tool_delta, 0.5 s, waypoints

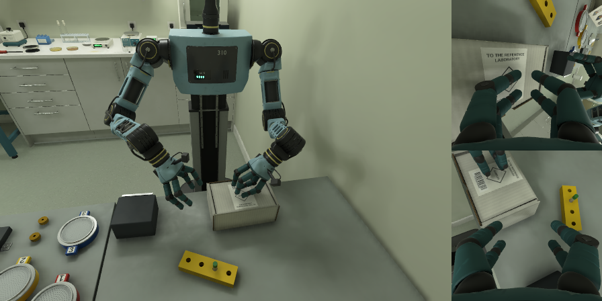R -92 547 494, 59 78 -21, -25 -7 -97, 74, tips 18 -45 131, 19 45 131, -19 45 131, -19 -45 131. L 66 550 522, -64 74 -20, -71 -67 -20, 14, tips 18 15 131, 19 -16 131, -19 -16 131, -19 15 131. Base. Camera 1469, 2 60 80, 100 -4 0

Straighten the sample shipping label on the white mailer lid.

R487517496503506508501t500499500i500501500m500501500r500500500 L496497501500499500501t500500500i500500500m500500500r500500500 B500500500
